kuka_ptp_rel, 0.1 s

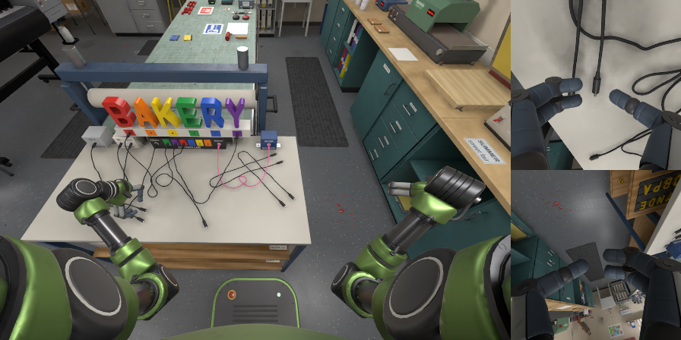R joints 43 7 134 -11 -104 -120, 423 -486 165, 49 11 -86, 11 98 19, 18, tips 0 -18 130, 12 17 130, -12 17 130. L joints 45 6 112 37 -98 131, 427 469 33, -2 -6 -100, 96 -29 0, 32, tips 0 25 130, 12 -24 131, -12 -24 131. Torso joints 575. Base. Head 0 55. Camera 105 0 749, 57 0 -82, 0 -100 0

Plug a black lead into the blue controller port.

R: PTP_REL {A1 -0.07, A2 0.07, A3 -0.04, A4 -0.05, A5 -0.04, A6 0.03}
R: GRIP(18.0)
L: GRIP(32.3)
